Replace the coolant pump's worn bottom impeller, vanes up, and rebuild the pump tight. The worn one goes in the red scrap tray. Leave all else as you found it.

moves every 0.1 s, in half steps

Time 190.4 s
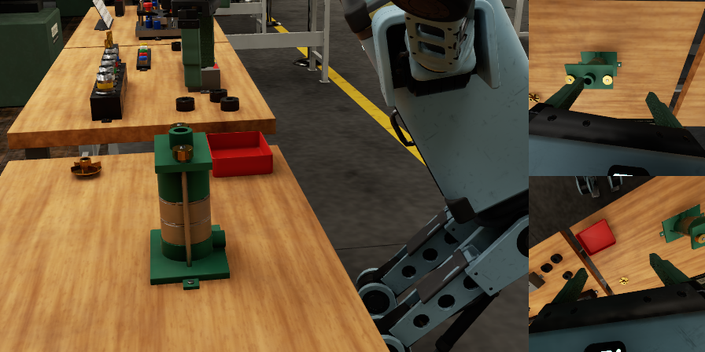C522 R483538571499600500492500400110e511505639 L478548469499600499493499400110e549514445

hold
B500501500
B500503501
B499507502
B499511503
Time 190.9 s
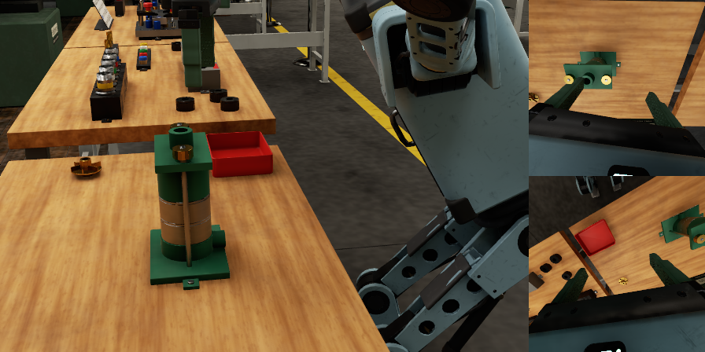C522 R482538570499600500493500400110e511505637 L479548468499600499493499400110e549514443

B499514504
B499516505
B499519506
B498523507
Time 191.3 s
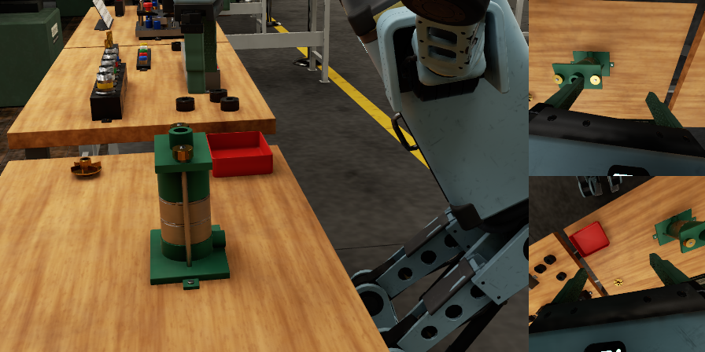C522 R483538561499600500494500400110e510505629 L480548459499600499495499400110e551514435

B498526507
B498528508
B497530509
B497532510
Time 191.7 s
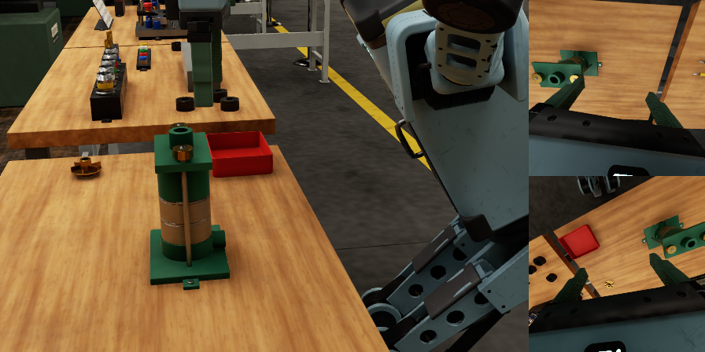C522 R483538546499600500497500400110e509505615 L483548444499600499497499400110e555514422

B497534510
B497535510
B497536510
B497537511
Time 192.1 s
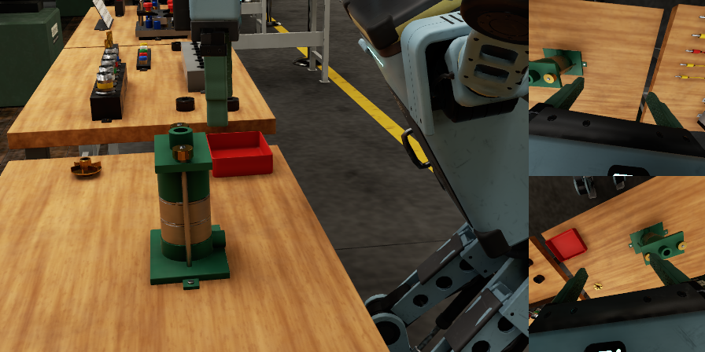C522 R485538527499600500500500400110e508505597 L488548425499600499500499400110e560514406

B497538511
B497538511
B497538511
B497539512
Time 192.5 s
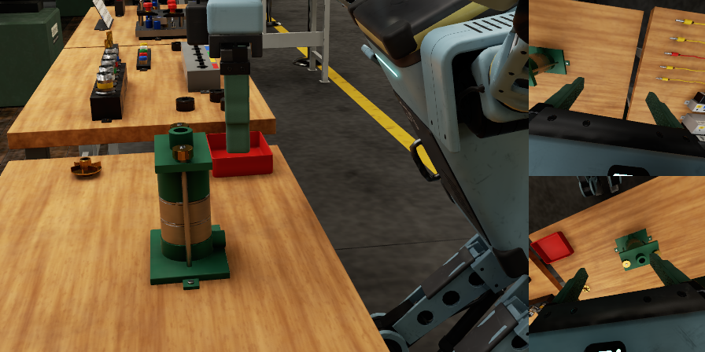C522 R487538506499600500503500400110e508505577 L494548405499600499504499400110e566514388

B497538512
B497537511
B497536510
B497534510
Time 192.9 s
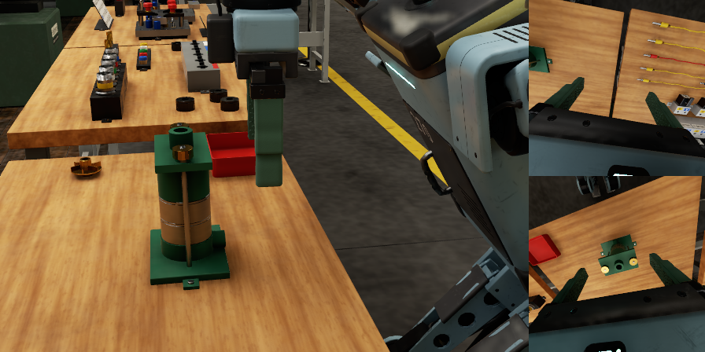C522 R489538486499600500507500400110e508505557 L500548385499600499507499400110e573514370

B497532510
B498530509
B498528508
B498526507
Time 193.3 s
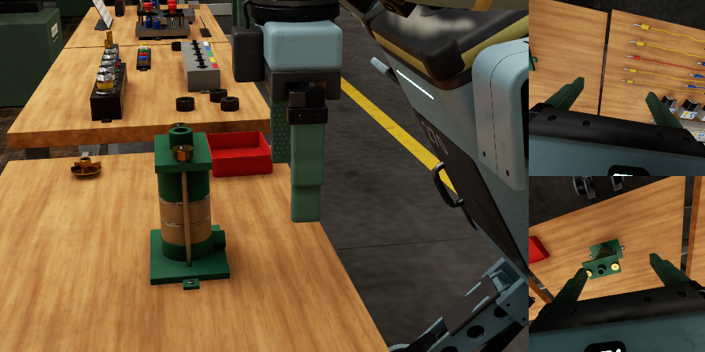C522 R492538469499600500509500400110e509505541 L505548369499600499510499400110e579514356

B498523506
B498520506
B499517505
B499513504
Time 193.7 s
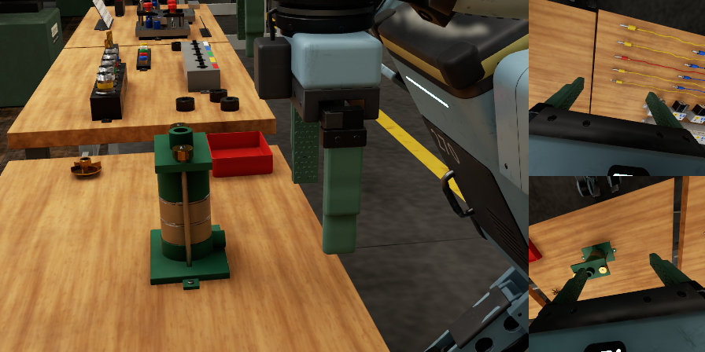C522 R494538458499600500511500401110e509505531 L509548358499600499512499401110e583514347

B499511503
B499508503
hold
hold
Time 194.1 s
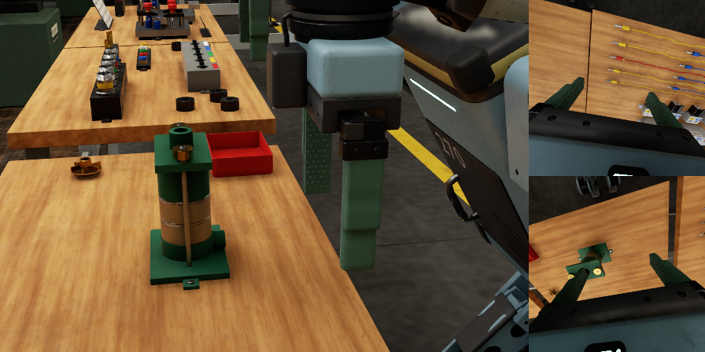C522 R495538454499600500512500401110e510505527 L511548353499600499512499401110e585514344

hold
hold
hold
hold
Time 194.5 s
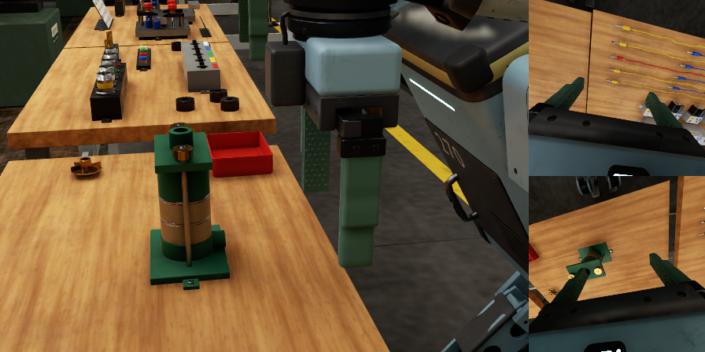C522 R495538455499600500512500401110e510505527 L511548354499600499512499401110e585514344

hold
hold
R494498511500526500500
R487496520500554500500
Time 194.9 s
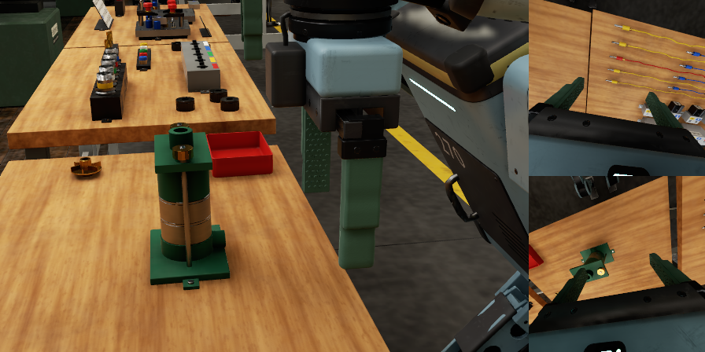C522 R494537456499600500498500400110e510505527 L511548354499600499512499401110e585514344

R479504532500580500500
R475512540500598500500e506484538
R474518543500606500500e509482543
R474520543500608500488e510484539
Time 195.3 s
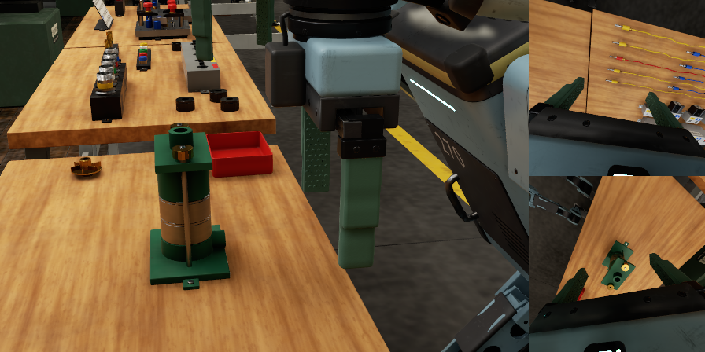C522 R489540465499600500432500427110e511501535 L511548354499600499512499401110e585514344

R474522541500608498500e508488537
R474522541500608500474e498500536
R474524541502608500500e486514536
R475524540500606500484e484520535
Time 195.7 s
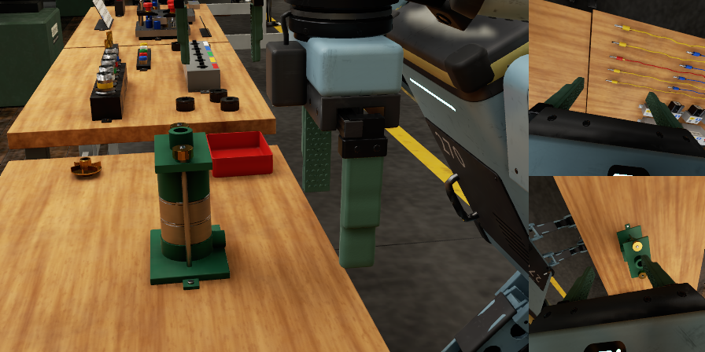C522 R484546474500600501400500501076e511502544 L511548354499600499512499401110e585514344

R473524539500606500500e486522536
R475524540500606500484e484526535
R475526540502608500500e491516533
R475526540502608500488e493516533
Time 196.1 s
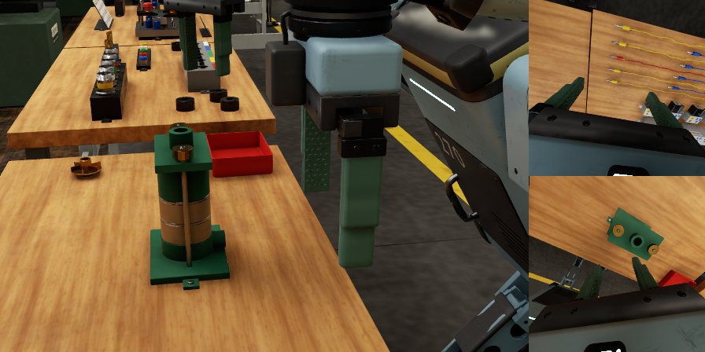C522 R478551483500600501432500573046e508506552 L511548354499600499512499401110e585514344

R475526538500606500500e497514534
R475528540500608500500e495518534
R475528540500608500500e497514530
R475528538500608500500e497516530
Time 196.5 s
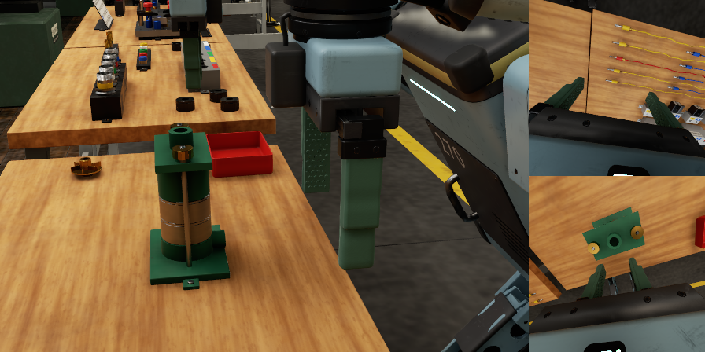C522 R473557492500600500507500600042e507510559 L511548354500600499512499401110e585514344

R478528536502608500500e498516528
R478530536502608498500
R476532536500608500500e498516526
R478532534500604500500e498518526
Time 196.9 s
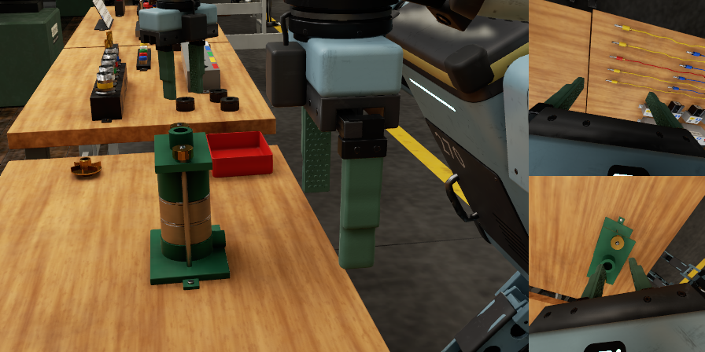C522 R468564499500600500578500563042e507513565 L511548354499600499512499401110e585514344

R484530525500586500500
R490524516502564500500
R496512507502536500500
R500504502500512500500
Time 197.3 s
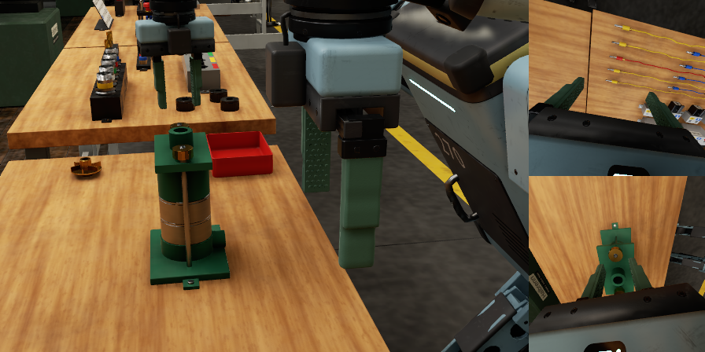C522 R466568503500600500596500528042e507514567 L511548354499600499512499401110e585514344

hold
hold
hold
R498500500
hold
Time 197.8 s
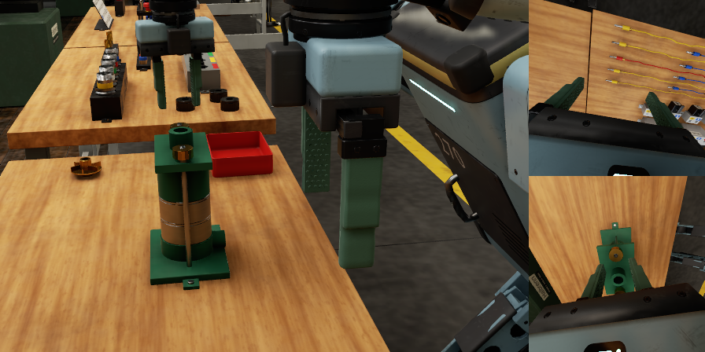C522 R466569503500600500596500528042e507514567 L511548354499600499512499401110e585514344

hold
hold
R500512502500518500500
R499526506500536500500
R497538505500542500500
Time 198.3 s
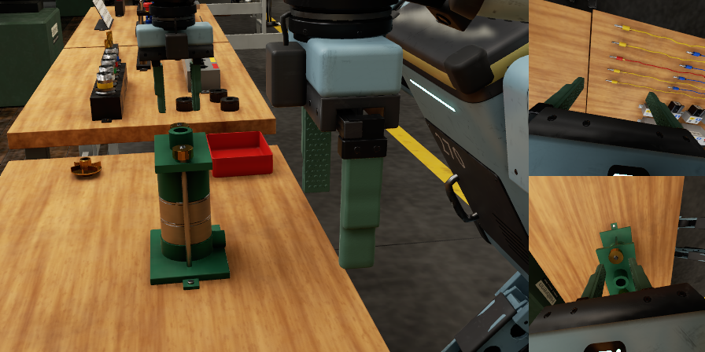C522 R465571503500600500599500515042e507515568 L511548354499600499512499401110e585514344

R497542505500538498497
R499536504500524498500
R500528502500508500500
hold
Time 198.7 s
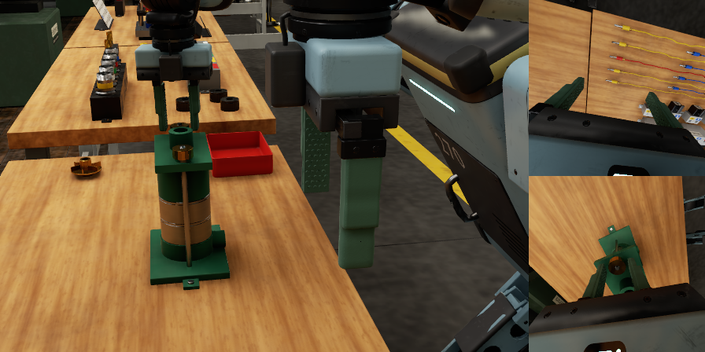C522 R465579504500600500600500496039e506517568 L511548354499600499512499401110e585514344

R500504500
hold
hold
R500500500500450500481
R500500500500400500500
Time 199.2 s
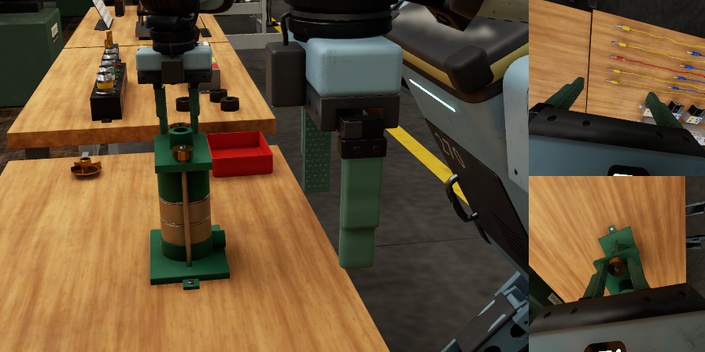C522 R465580504500600500599500511030e505518569 L511548354499600499512499401110e585514344

R500500500500384502500e492518507
R500500500498382502500
R498500500498382500500
R498500500498382500500e493518503
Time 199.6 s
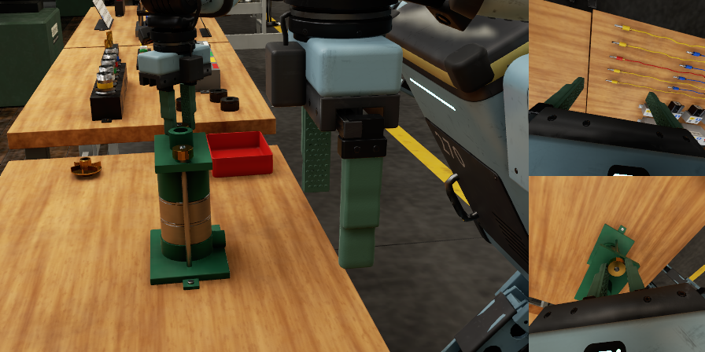C522 R465580504501600500554499584029e504523570 L511548354499600499512499401110e585514344

R498500500498382502500
R498500500498382502500
R498500500498382502500
R498500500498380502500e497514505
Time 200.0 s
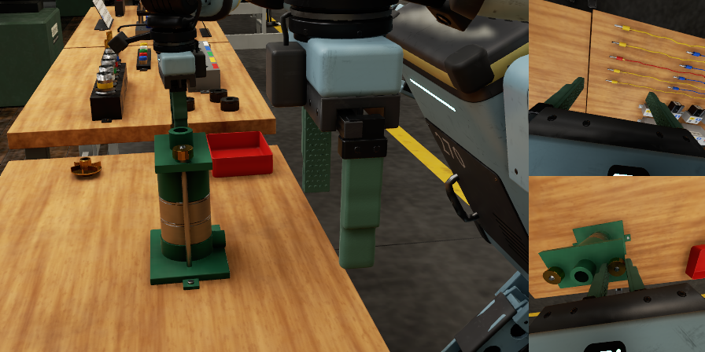C522 R465580504500600501468499595029e502527571 L511548354499600499512499401110e585514344

R498500498498382502500
R498500498498382502500
R498500498496382499500e497516505
R498500498498382500500
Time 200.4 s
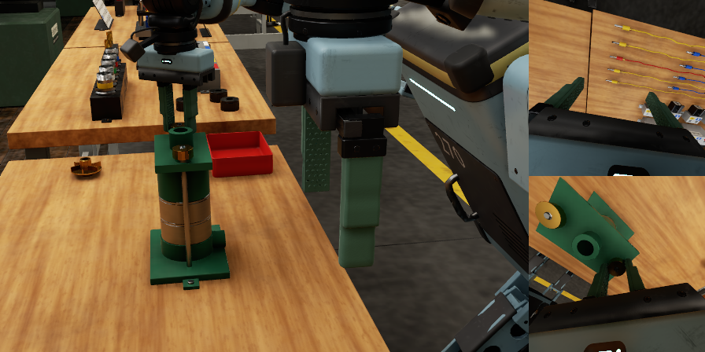C522 R465580504500600501406499534029e501530571 L511548354499600499512499401110e585514344

R498500498498382500500
R498500498498382500500e497514503
R498498498498382500500
R500498498498382500500
